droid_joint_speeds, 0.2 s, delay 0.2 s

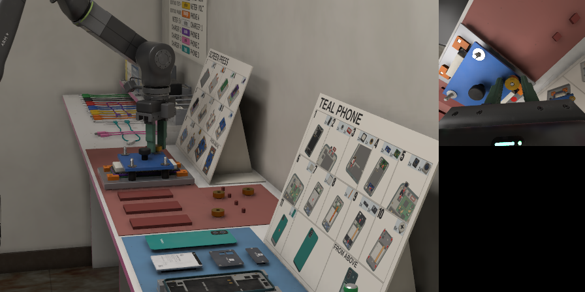R joints -18 39 86 0 56 -116, 555 93 70, 0 0 -100, 72 70 0, 35. Torso joints 354. Base. Camera 206 -1673 498, 27 93 -23, 96 -28 1

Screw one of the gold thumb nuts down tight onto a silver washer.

[0.01, -0.01, 0.01, 0.03, -0.02, -1.64, 1.00, 0.000, 0.000, 0.000, 0.00]
